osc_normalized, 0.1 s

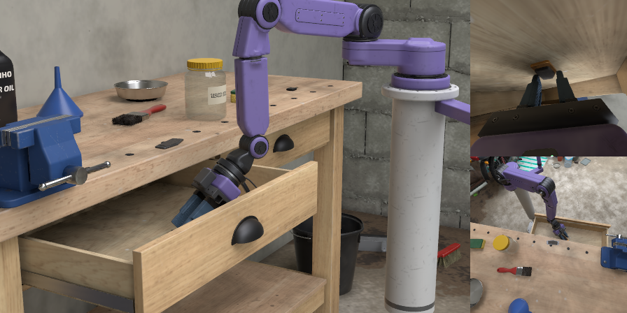R 550 100 744, 72 19 -67, -25 97 0, 32. Camera 796 1564 1266, -23 -94 -25, -97 24 -1

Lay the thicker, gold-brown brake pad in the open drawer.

[0.000, 0.000, -0.004, 0.000, 0.000, 0.000, 0.53]
